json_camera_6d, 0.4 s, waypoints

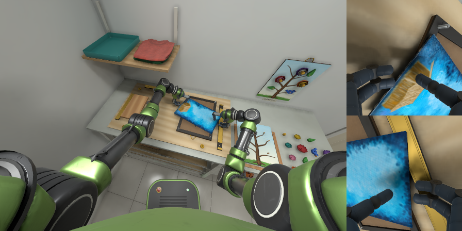R 310 48 823, -28 38 88, 77 63 -3, 33, tips 0 -27 130, 12 25 131, -12 21 129. L 74 -95 924, 34 54 77, 94 -20 -28, 33, tips 0 27 129, 12 -26 131, -12 -22 130. Base. Head 0 55. Camera 1538, 0 -57 -82
{"right": {"position": [0.310, 0.048, 0.823], "rotation": [0.568, -0.676, 0.469, 0.775, 0.632, -0.027], "gripper": 0.033, "thumb": [0.000, -0.027, 0.130], "index": [0.012, 0.025, 0.131], "middle": [-0.012, 0.021, 0.129]}, "left": {"position": [0.074, -0.095, 0.924], "rotation": [-0.001, -0.821, 0.571, 0.940, -0.195, -0.279], "gripper": 0.033, "thumb": [0.000, 0.027, 0.129], "index": [0.012, -0.026, 0.131], "middle": [-0.012, -0.022, 0.130]}, "base": [0.000, 0.000, 0.000], "head": [0.002, 0.961]}

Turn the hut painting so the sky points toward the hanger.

{"right": {"position": [0.312, 0.039, 0.809], "rotation": [0.568, -0.676, 0.470, 0.775, 0.631, -0.028], "gripper": 0.036, "thumb": [0.000, -0.027, 0.130], "index": [0.012, 0.026, 0.131], "middle": [-0.012, 0.026, 0.130]}, "left": {"position": [0.073, -0.106, 0.910], "rotation": [-0.001, -0.821, 0.571, 0.940, -0.195, -0.278], "gripper": 0.035, "thumb": [0.000, 0.027, 0.129], "index": [0.012, -0.026, 0.131], "middle": [-0.012, -0.024, 0.130]}, "base": [0.000, 0.000, 0.000], "head": [0.001, 0.960]}
